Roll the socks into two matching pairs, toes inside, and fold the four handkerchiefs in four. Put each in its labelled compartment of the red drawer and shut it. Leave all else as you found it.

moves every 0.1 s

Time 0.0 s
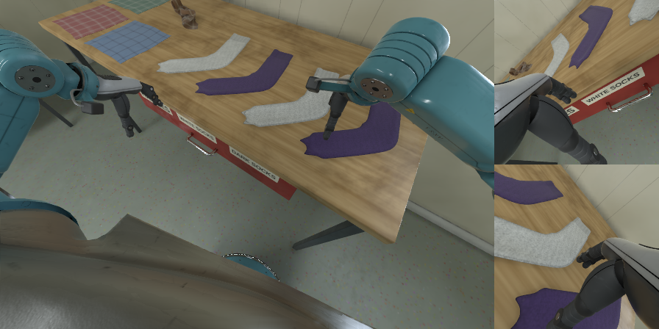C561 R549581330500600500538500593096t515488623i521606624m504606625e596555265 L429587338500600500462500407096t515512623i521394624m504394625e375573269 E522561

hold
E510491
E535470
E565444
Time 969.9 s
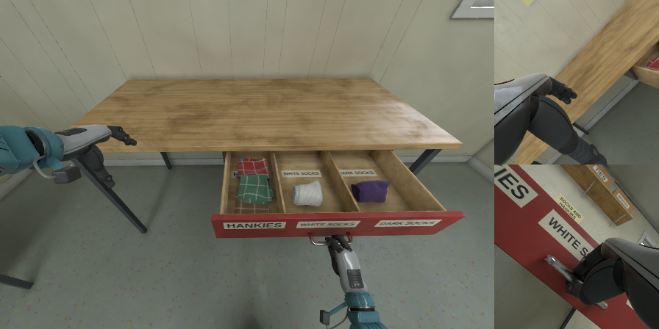C545 R561639307499550587500413550000t515542623i521549623m504547622e570604190 L421573329502596526491526404096t515510623i521396625m504395625e362537245 E500545

R500497512
R500497514
R500497516
R500497517
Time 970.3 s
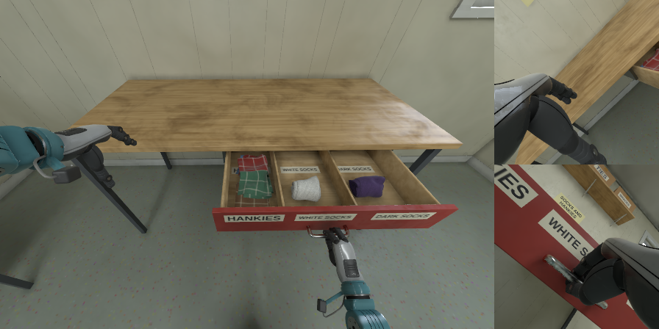C545 R561639313499550587500413550000t515542623i521549623m504547622e570607194 L421573329502596526491526404096t515510623i521396625m504395625e362537245 E500545

R500497518
R500497518
R500497519
R500497521
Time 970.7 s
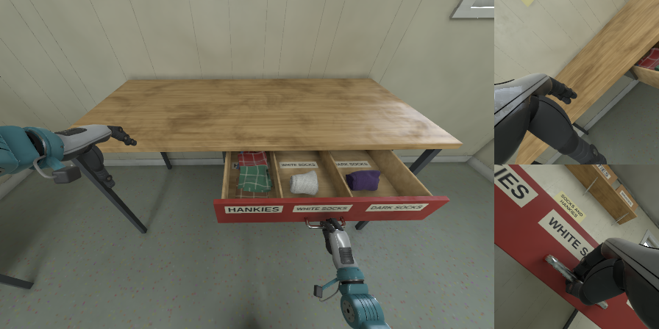C545 R561639321499550587500413550000t515542623i521549623m504547622e569609200 L421573329502596526491526404096t515510623i521396625m504395625e362537245 E500545

R500497522
R500497522
R500497523
R500497523t507533481
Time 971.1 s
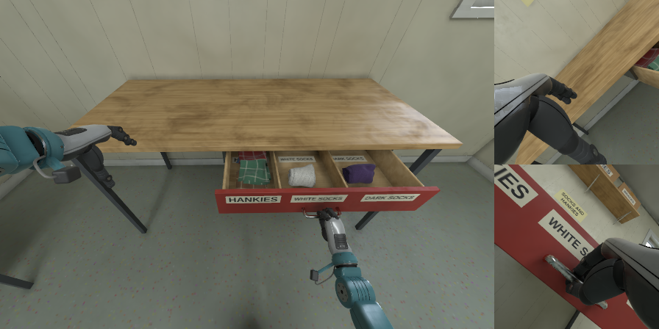C545 R561639330499550587500413550000t515543623i521549623m504547622e569612209 L421573329502596526491526404096t515510623i521396625m504395625e362537245 E500545

R500497524
R500497524
R500497524
R500497524
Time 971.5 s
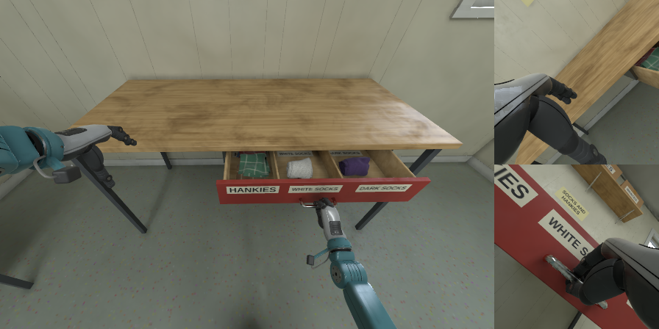C545 R561639340499550587500413550000t515543622i521549623m504547622e568614218 L421573329502596526491526404096t515510623i521396625m504395625e362537245 E500545

R500497524
R501497524
R501497524
R500496524
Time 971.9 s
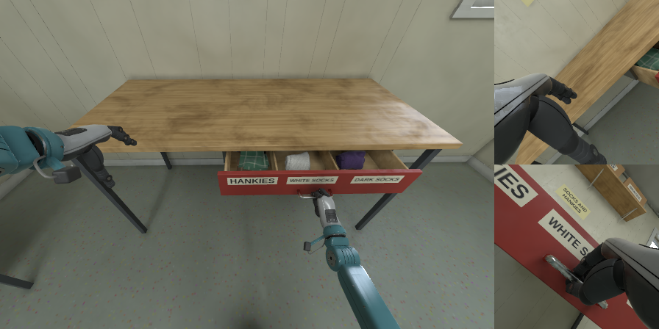C545 R561639350499550587500413550000t515543622i521549623m504547622e568614227 L421573329502596526491526404096t515510623i521396625m504395625e362537244 E500545

R500496524
R500497523
R501496522
R501496521t507533481
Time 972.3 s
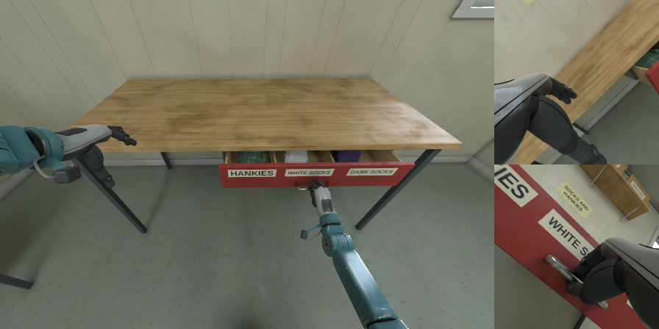C545 R561639359499550587500413550000t515543622i521549623m504547622e567614237 L421573329502596526491526404096t515510623i521396625m504395625e362537244 E500545

R501496521
R501496520500501500500
R501496519
R501496518
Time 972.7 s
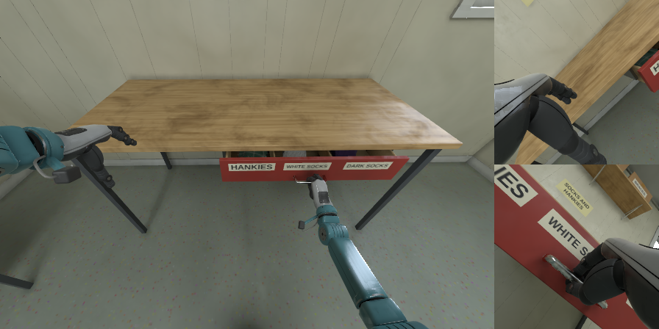C545 R561639367500550587500413550000t515543622i521549623m504547622e567612246 L421573329502596526491526404096t515510623i521396625m504395625e362537244 E500545

R501496517
R501496515
R501496514
R501496512
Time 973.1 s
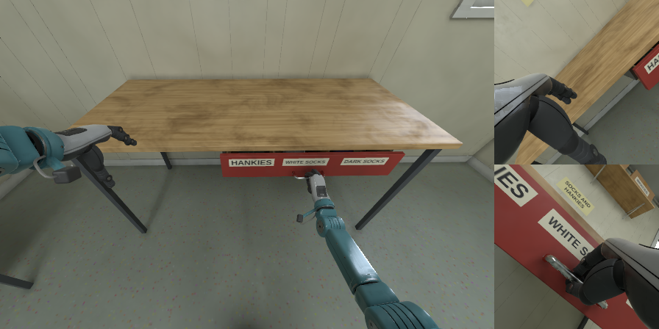C545 R561639373500550587500413550000t515543622i521549623m504547622e566610253 L421573329502596526491526404096t515510623i521396625m504395625e362537244 E500545

R501496511
R501496509
R501496508t508533481
R501496506
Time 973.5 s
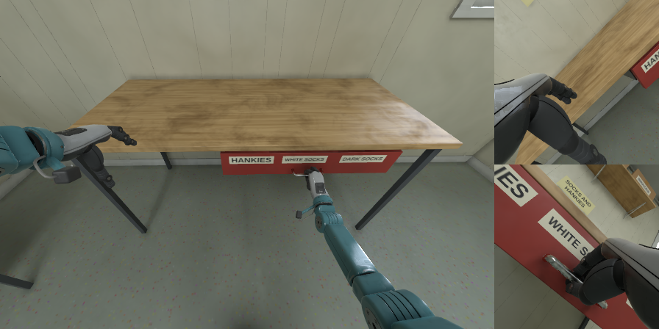C545 R561639376500550587500413550000t515543622i521549623m504547622e566608257 L421573329502596526491526404096t515510623i521396625m504395625e362537244 E500545

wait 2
R501496501
hold
Rt508534481
hold
R501496502
R501496504
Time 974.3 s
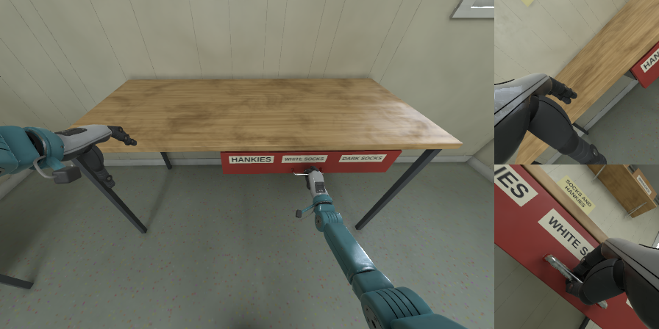C545 R560639377500550587500413550000t515543623i521550623m504547622e566608258 L421573329502596526491526404096t515510623i521396625m504395625e362537244 E500545

R501496505m501495497
R501496505
R501496505
R501496505
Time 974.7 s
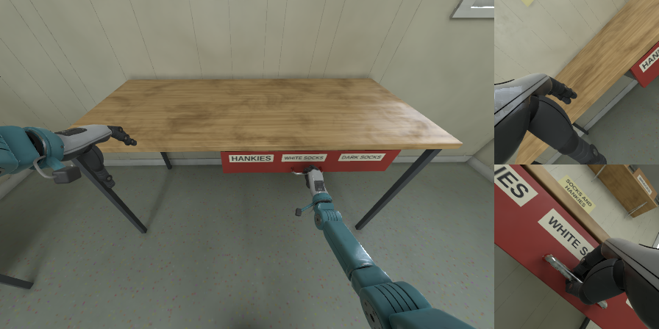C545 R561639379500550587500413550000t516543623i521550623m505547622e565607261 L421573329502596526491526404096t515510623i521396625m504395625e362537244 E500545

R501496505
R501496505
R501496505
R501496505
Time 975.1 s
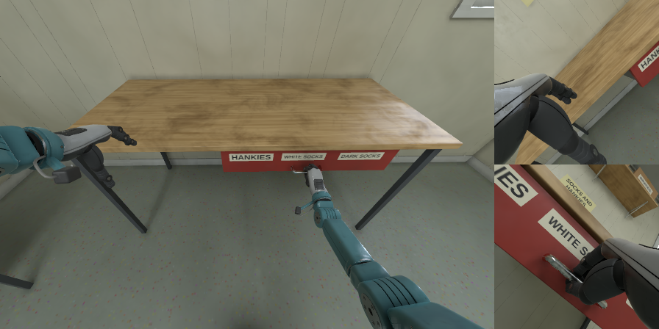C545 R561639380500550587500413550000t516543623i521550623m505547622e565605263 L421573329502596526491526404096t515510623i521396625m504395625e362537244 E500545

Rt508534480
hold
Rt505533482
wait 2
R501496502
R501496503
R501496504
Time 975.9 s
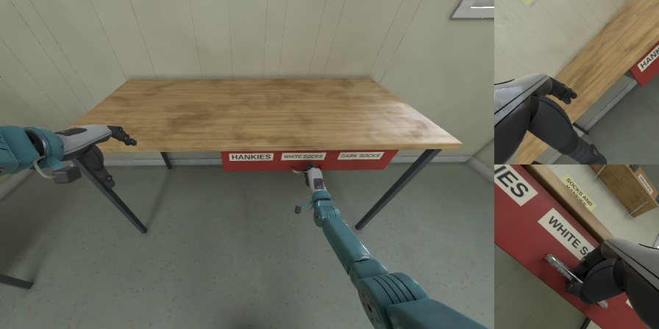C545 R561639381500550587500413550000t515543623i521549623m505547621e565605264 L421573329503596526491526404096t515510623i521396625m504395625e362537245 E500545

hold
R500496503
Ri498481490
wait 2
Rt505530484i498484491m500497498
R500497501t503517493i499493496m500502501
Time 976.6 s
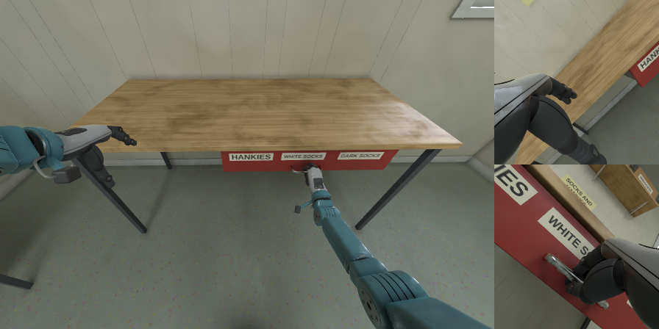C545 R561639381500550587500413550000t515543623i521549623m505547621e565604265 L421573329502596526491526404096t515510623i521396625m504395625e362537244 E500545

R500497500t501498500i500506501m500510503
R500498499t500494502i500508502m499510504
Rt500489501i501512502m499512503
R500503497t500495500i500506501m499505501
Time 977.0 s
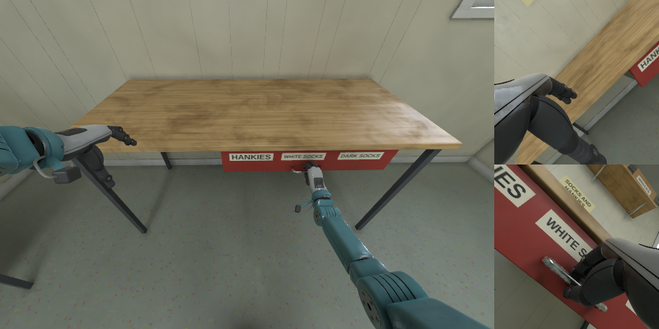C545 R561638382500549587500413549008t515534625i522557625m504557625e565605264 L421573329503596526491526404096t515510623i521396625m504395625e362537245 E500545

R501504496t500491499i500508500m500507500
Rt500498500i499502500m500502500
R500501498t500495500i500506500m500506500
R500500497t500499500i500503500m500503500
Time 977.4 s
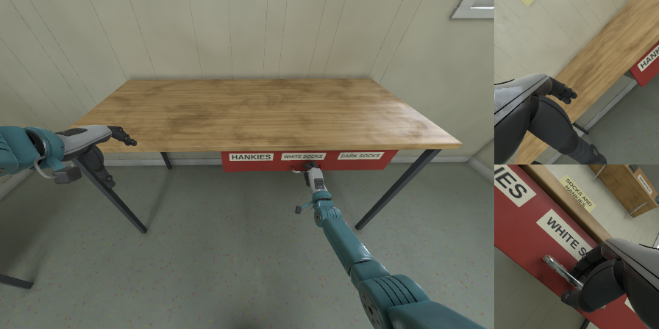C545 R561639381500550587500413550020t515528624i521563625m504563625e565605263 L421574329503596526491526404096t515510623i521396625m504395625e362537245 E500545

R500500497t500496500i500506500m500506500
R500500497
hold
hold
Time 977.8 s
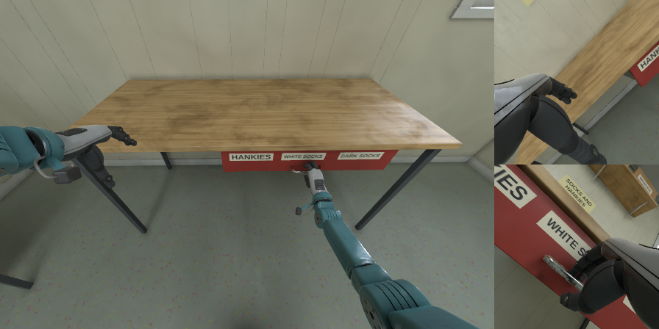C545 R561639379500550587500413550029t515525624i521569625m504569625e566606261 L421573329503596526491526404096t515510623i521396625m504395625e362537245 E500545

hold
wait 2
R500496494t500499500i500501500m500501500
R500493488t500498500i500502500m500502500
R501492485
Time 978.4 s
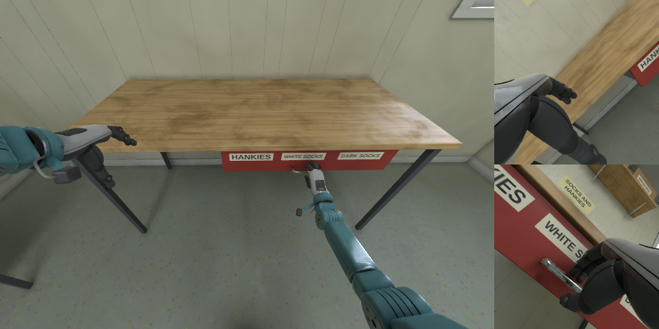C545 R561637377500550587500413550031t515524624i521570625m504570625e566608257 L421573329503596526491526404096t515510623i521396625m504395625e362537245 E500545

R500492485
R500492485
R500492485t501497500i500502500m500502500
R502491485t501495500i500504500m500504500
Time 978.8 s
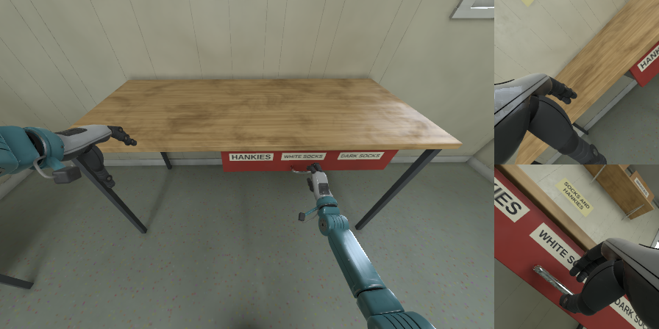C545 R561634371500550586500414550034t515523624i521571625m504571625e566611248 L421573329503596526491526404096t515510623i521396625m504395625e362537245 E500545

R504491483499500500500t500497500i500502500m500502500
R505490481t500494500i500506500m500506500
R506489478499500500500t500498500i500502500m500502500
R507488476498500500500t500493500i500507500m500507500
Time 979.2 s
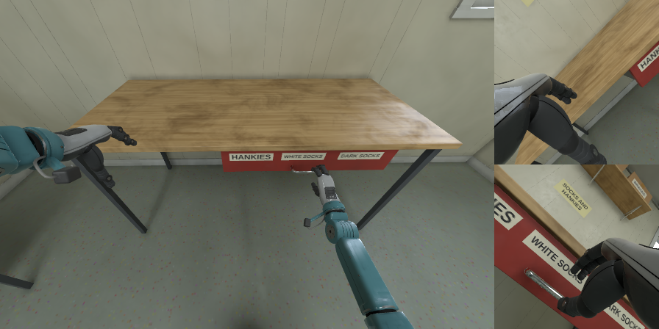C545 R563629362500552586500414552045t515517624i521577625m504577625e567614238 L421573329503596526491526404096t515510623i521396625m504395625e362537245 E500545

R507487475498500500500t500498500i500502500m500502500
R507487474498500500500t500493500i500507500m500507500
R507487474t500498500i500502500m500501500
R507487474499500500500t500493500i500506500m500506500
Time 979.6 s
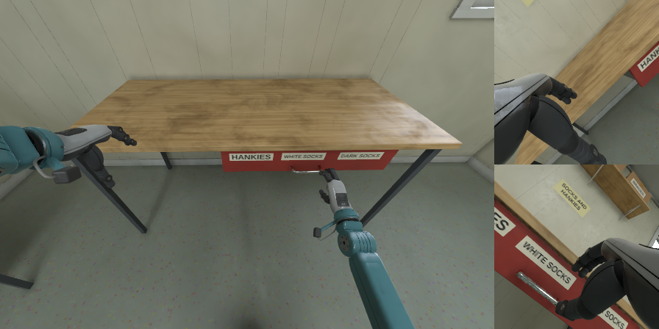C545 R566624351500554584500416554055t515512624i521582625m504582625e569614226 L421573329503596526491526404096t515510623i521396625m504395625e362537245 E500545

R507487474498500500500t500498500i500501500m500502500
R507487476t500493500i500506500m500507500
R507488478499500500500t500498500i500502500m500502500
R506490480499500500500t500493500i500507500m500507500
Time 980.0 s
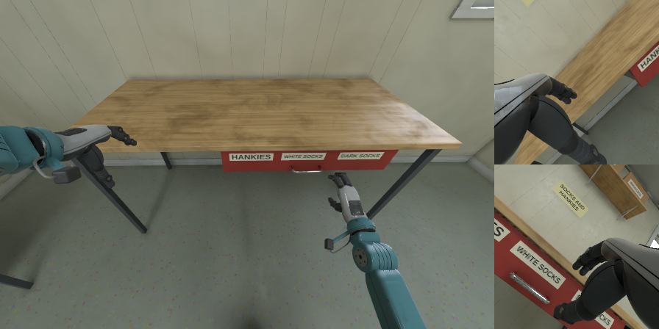C545 R569619341500556583500417556065t515507624i521587625m504587625e570613216 L421573329503596526491526404096t515510623i521396625m504395625e362537245 E500545

R505492483498500500500t500490500i500511500m500510500
R503495490t500485500i500512501m500515500
Rt500486499i500514499m500515500
hold
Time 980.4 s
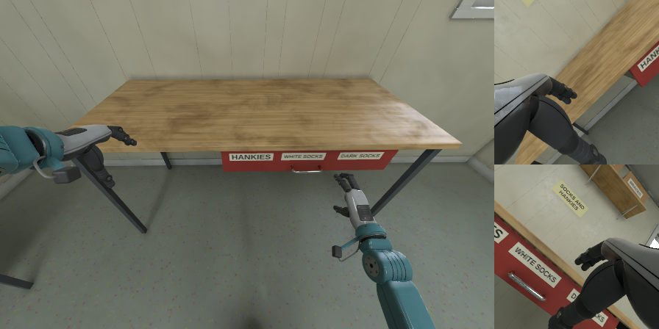C545 R570616336500558582500418558095t515492624i522601626m504602626e571612211 L421573329503596526491526404096t515510623i521396625m504395625e362537245 E500545

hold
hold
Rt500499500
hold
hold
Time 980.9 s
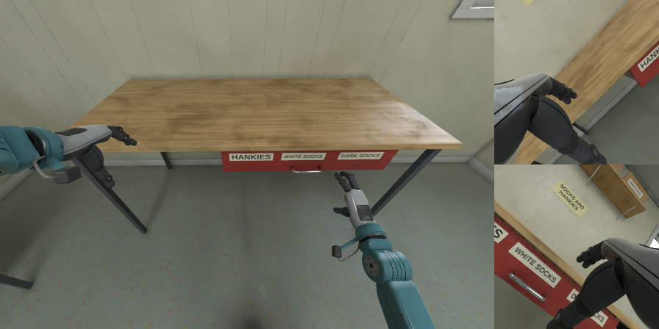C545 R570616336500558582500418558096t515488623i522606624m504607626e571612211 L421573329503596526491526404096t515510623i521396625m504395625e362537245 E500545

hold
hold
hold
hold
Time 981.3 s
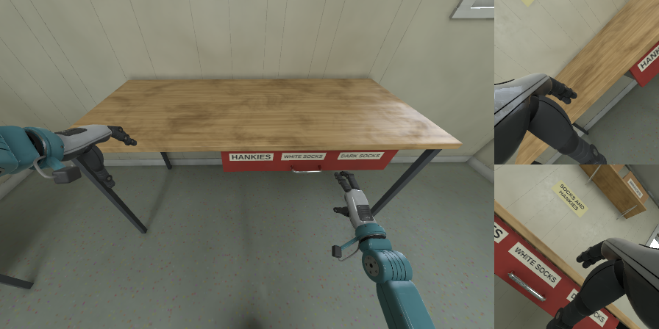C545 R570616336500558582500418558096t515488623i522606624m504607626e571612211 L421573329503596526491526404096t515510623i521396625m504395625e362537245 E500545

hold
hold
hold
hold
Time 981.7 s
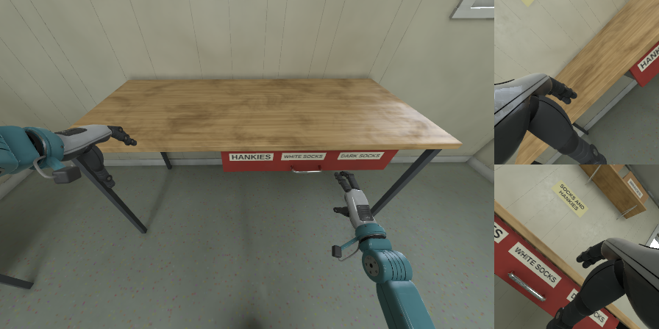C545 R570616336500558582500418558096t515488623i522606624m504607626e571612211 L421573329503596526491526404096t515510623i521396625m504395625e362537245 E500545

done
